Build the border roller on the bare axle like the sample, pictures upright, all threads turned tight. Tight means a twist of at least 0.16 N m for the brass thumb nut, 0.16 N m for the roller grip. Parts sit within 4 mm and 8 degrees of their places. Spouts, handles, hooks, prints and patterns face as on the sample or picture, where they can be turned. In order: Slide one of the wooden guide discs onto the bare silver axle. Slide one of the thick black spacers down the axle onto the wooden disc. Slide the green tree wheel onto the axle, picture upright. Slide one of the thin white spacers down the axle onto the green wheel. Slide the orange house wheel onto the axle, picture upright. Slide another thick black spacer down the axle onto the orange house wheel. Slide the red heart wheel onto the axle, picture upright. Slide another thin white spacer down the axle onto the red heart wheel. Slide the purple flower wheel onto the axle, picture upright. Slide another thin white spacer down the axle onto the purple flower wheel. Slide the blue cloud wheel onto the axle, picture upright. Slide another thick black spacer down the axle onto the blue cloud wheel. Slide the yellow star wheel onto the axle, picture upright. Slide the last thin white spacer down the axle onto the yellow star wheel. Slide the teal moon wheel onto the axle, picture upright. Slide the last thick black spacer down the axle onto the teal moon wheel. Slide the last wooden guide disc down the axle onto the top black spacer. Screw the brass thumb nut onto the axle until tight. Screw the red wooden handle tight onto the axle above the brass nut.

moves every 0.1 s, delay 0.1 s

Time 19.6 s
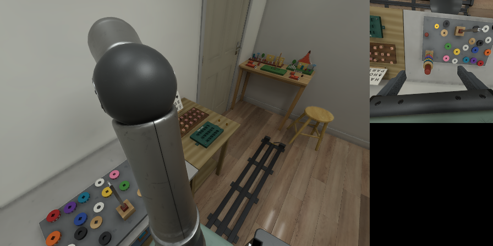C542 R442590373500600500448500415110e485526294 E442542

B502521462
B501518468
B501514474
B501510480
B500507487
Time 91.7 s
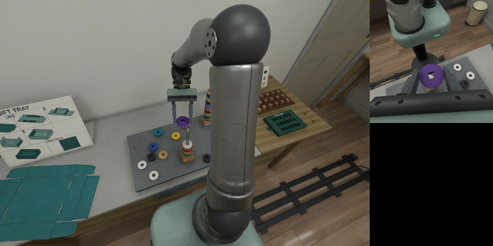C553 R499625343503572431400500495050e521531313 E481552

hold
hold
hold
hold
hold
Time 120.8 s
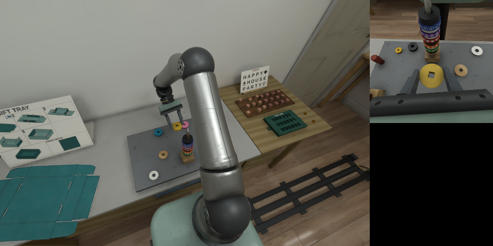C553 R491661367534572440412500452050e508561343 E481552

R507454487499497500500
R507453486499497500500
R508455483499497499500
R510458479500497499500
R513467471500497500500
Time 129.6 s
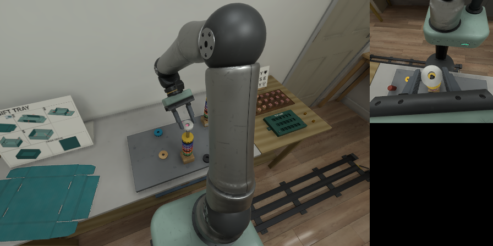C553 R504626341537572441415500447045e518531311 E481552

R500515500
R500515500
R500516500
R500519500
R500522500
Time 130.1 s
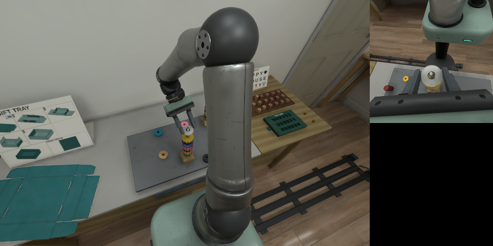C553 R504635340537572441415500447045e518533316 E481552

R500522500
R500519500
R500512500
R500505500500500500514
hold
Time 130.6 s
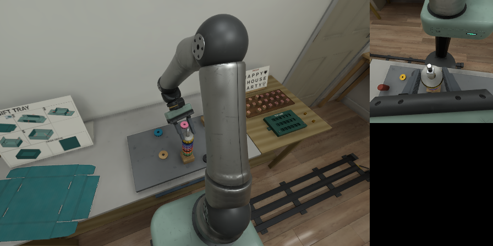C553 R504644340537572441415500447045e516537321 E481552

hold
R500500500
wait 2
R493501511e500506508
R485502522e496513516
R477509529500499500500e490520523
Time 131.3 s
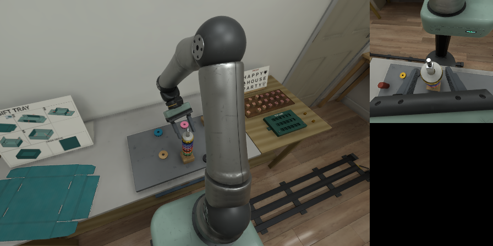C553 R502644344537572441415500447059e516539323 E481552

R472516532500499500506
R471523531
R473528528500499500500
R473531524
R472534523501499500500
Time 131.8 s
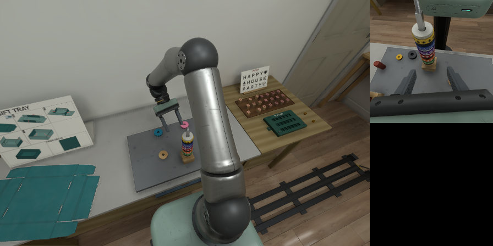C553 R487656360538571441416500445065e508554338 E481552

R473534523
R473534522501499501500
R473534522
R473534523500499500500
R473534523500499500500
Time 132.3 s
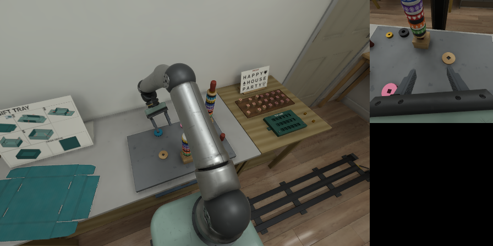C553 R472675373539572442417500444065e496577349 E481552

R474533522
R479527518501499500500
R485519513
R492509506
R498503502
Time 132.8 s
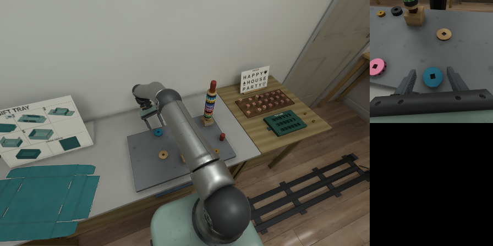C553 R460689383540572443418500443065e485605351 E481552

hold
R500500500
R500502499
R501510497
R503518496
R503518497
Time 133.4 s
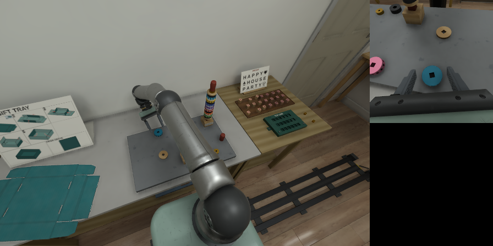C553 R460691382540572443418500443065e484606352 E481552

R502514498
R501508499
R500504500
hold
hold
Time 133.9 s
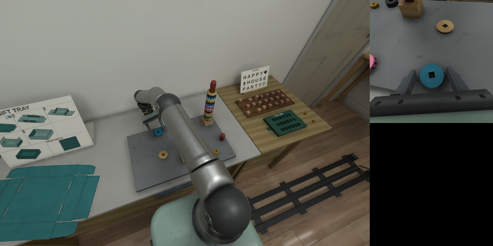C553 R461698381540572443418500443065e484610352 E481552

R500500500500499500476
hold
hold
hold
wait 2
R501486499500501500500
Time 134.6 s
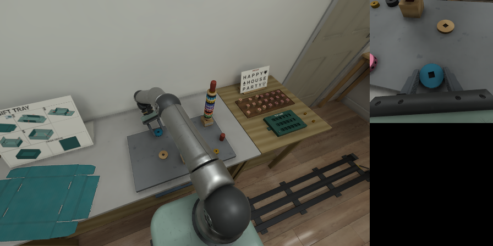C553 R461698381540572443418500442050e484610352 E481552

R503470497
R508458493500503501500
R512453488499505500500e521449498
R517451484499506500500e525446495
R520453481499507500500e526446490
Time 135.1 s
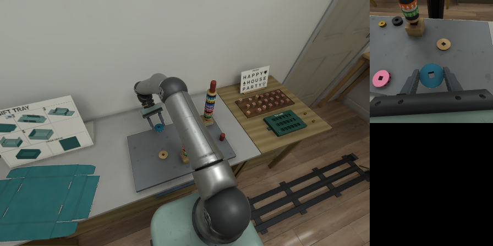C553 R465678377537572441415500447050e490591351 E481552

R521454479500508500500e526449488
R522455479500508500500
R522455478499507500500
R522454479499507499500
R522454480499507499500
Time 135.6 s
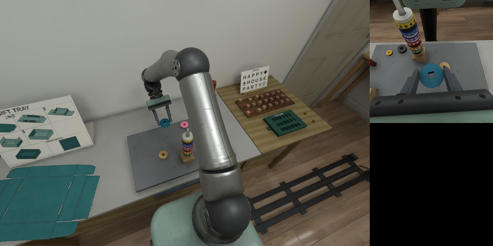C553 R477653365528572437409500460050e504563343 E481552

R522455479499506500500
R523457478499506500500
R526460476500506500500
R530467472500506500500
R533475469499506500500
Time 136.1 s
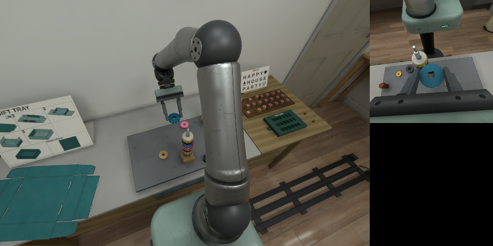C553 R491630353520573434404500471050e516541326 E481552

R530487472499505500500
R523497478499504500500
R513500488
hold
R500500500500500499500
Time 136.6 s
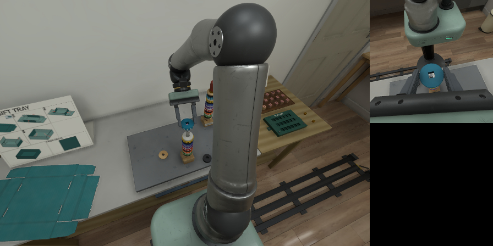C553 R503625341515572432402499478050e522531312 E481552

hold
hold
R502504499
R503508497
R502511498
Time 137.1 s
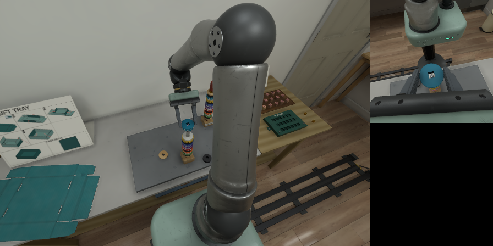C553 R504626341515572432402500478050e523531312 E481552

R500514499
R499516500
R500516500
R500515500
R500515500
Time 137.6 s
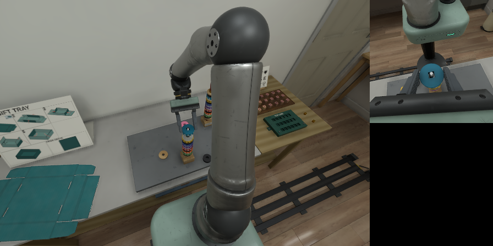C553 R504634340515572432402500478050e522533316 E481552

R500516500
R500517500
R500512500
R500505500500500500514
R500502500
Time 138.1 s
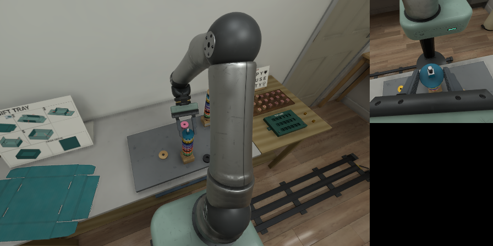C553 R504642340515572432402500478050e522537321 E481552

hold
hold
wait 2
R500499513500502500500
R501498526500505500500
R507499527500511500500
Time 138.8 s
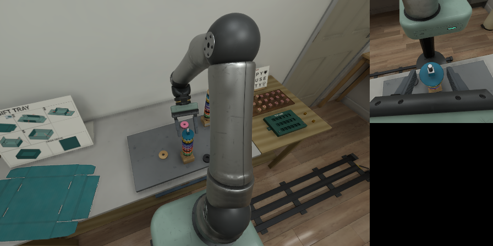C553 R504642343514572432402500479064e522538323 E481552

R515499520500516500495
R520499512500518500500
R521501506500518500500e520499499
R521504500501517500500
R523508497500518500500
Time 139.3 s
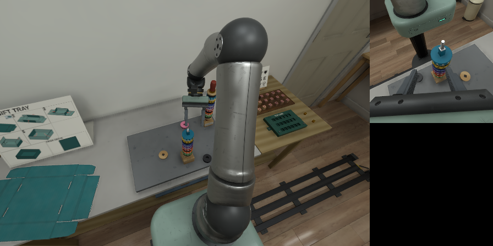C553 R512642352495572430400500508059e529540326 E481552

R522518495500518500500
R522529493500517500500
R520538491500515500500
R517545489500512500500
R513548488500509500500
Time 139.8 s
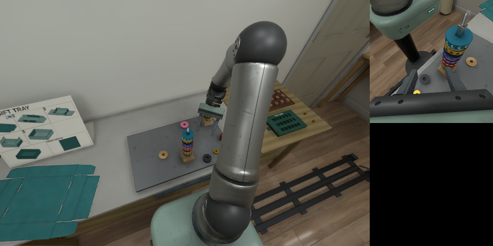C553 R525657348471571436409500542059e541545330 E481552

R510549489501508500500
R508549489501506500500
R507548489500504500500
R505539491500503500500
R503527494501502499500
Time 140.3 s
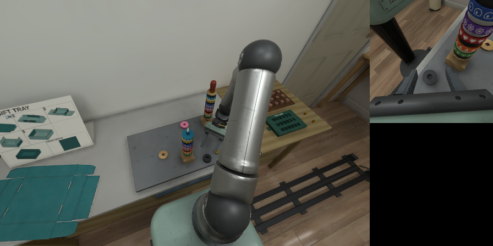C553 R530684342463571440415500553059e548560342 E481552

R502514497
R500504499
R500500500
hold
hold
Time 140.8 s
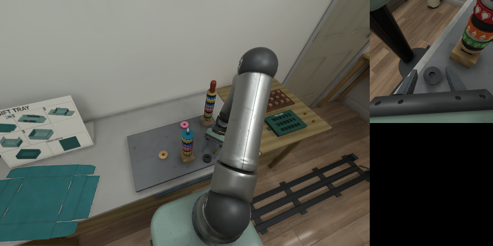C553 R530689341463572441416500554059e549562343 E481552

hold
R498510497
R496519495
R497519496
R498514498
R499508500
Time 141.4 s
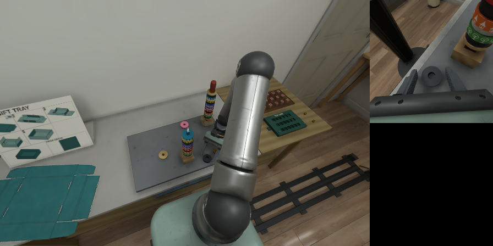C553 R529695339463572441416500554059e549567346 E481552

R500503500
R500501500
R500500500500501500476
R500500500
hold
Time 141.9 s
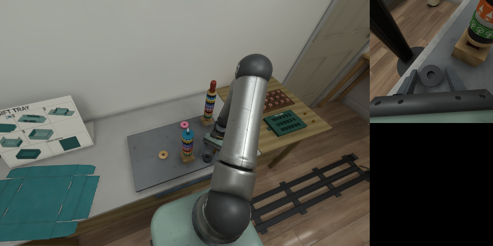C553 R529698339463572441416500554048e550569347 E481552

hold
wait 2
R500487501
R499472502
R495459503e495469480
R493451506
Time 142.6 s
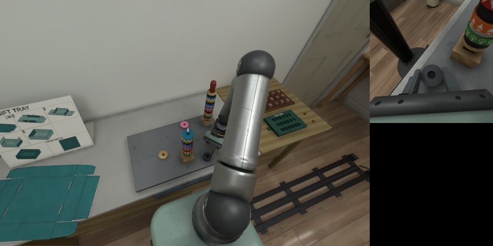C553 R529692340462572442416500554044e549564344 E481552

R491448509
R488449511499499501500
R487449511
R488448510500499500500
R489447507500498500500
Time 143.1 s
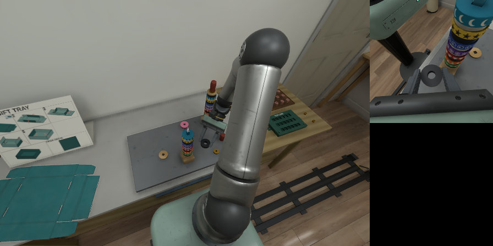C553 R523663344463572441416500554044e542545330 E481552

R491447504
R491447502499497501500
R489449499499496501500
R478457494499497500500
R468466490500497500500
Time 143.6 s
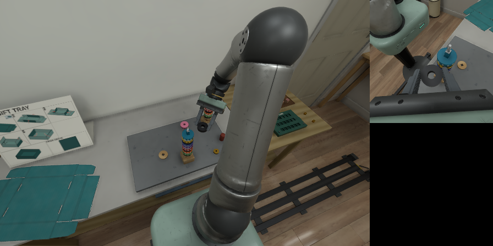C553 R516632346466572440413500549044e534530310 E481552

R466482489
R471495491
R484500496
hold
R500501500500499500500
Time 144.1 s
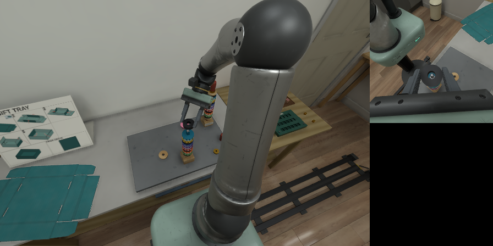C553 R503625341467572439412500547044e530528306 E481552

hold
R500500500500500500500
R500500500
R500503498
R499507496
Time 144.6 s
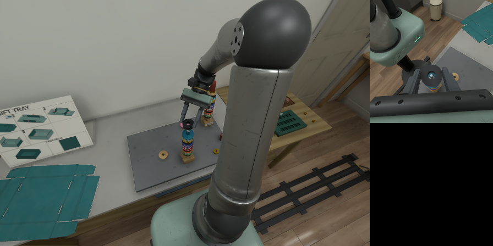C553 R503625341468572439411500547044e530528306 E481552

R500511497
R500514499
R500515501
R500515501
R500517500
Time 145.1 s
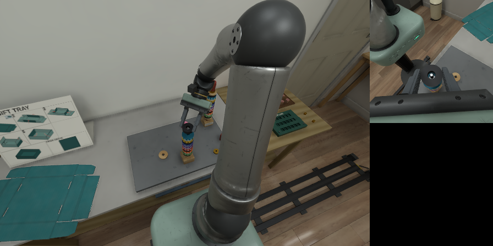C553 R502632340468572438411500547044e530530310 E481552

R500518500
R500512500
R500505500500500500515
hold
hold
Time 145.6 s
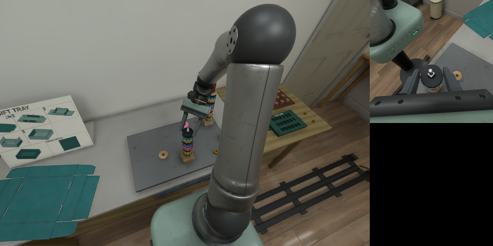C553 R502638340468572438411500546059e530532314 E481552

R500500500
hold
hold
R504500512
R507502525
R503510535e507518527
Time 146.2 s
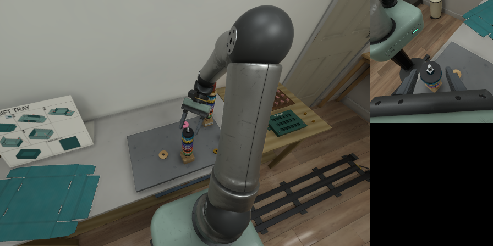C553 R504638344468572439411500546059e531533315 E481552

R494517538500501500503
R483525533
R474531524500501500500
R471536511
R471539500501501500500
